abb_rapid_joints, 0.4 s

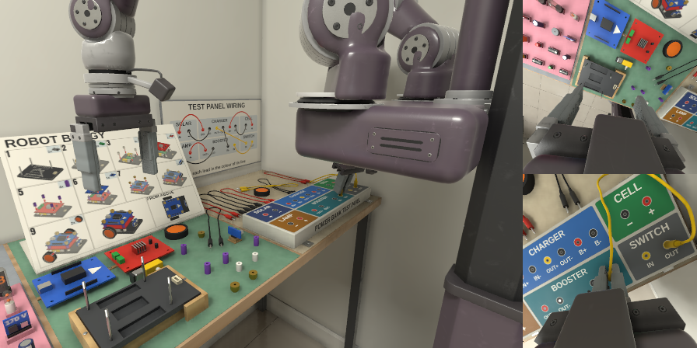R joints 16 47 45 121 -1 -52 0, 283 -247 64, 32 -8 -94, -25 -97 -1, 10. L joints 41 13 35 107 0 25 -23, 309 401 233, 1 0 -100, 30 -95 0, 94. Torso joints 828. Base. Camera -158 550 358, 68 -68 -27, -70 -71 1
T_ROB_R: MoveAbsJ [15.6,46.8,45.0,121.2,-0.9,-52.3,-0.3], vmax, fine, tool0;
T_ROB_R: g_MoveTo 10.4;
T_ROB_L: MoveAbsJ [40.5,13.2,34.7,106.8,0.3,25.0,-23.3], vmax, fine, tool0;
T_ROB_L: g_MoveTo 94.0;
Set_torso [828.2];
Set_base [0.0,0.0,0.0];

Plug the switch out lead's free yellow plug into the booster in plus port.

T_ROB_R: MoveAbsJ [15.5,46.4,44.8,121.6,-0.8,-51.9,-0.3], vmax, fine, tool0;
T_ROB_R: g_MoveTo 19.4;
T_ROB_L: MoveAbsJ [40.5,13.2,34.7,106.8,0.3,24.9,-23.3], vmax, fine, tool0;
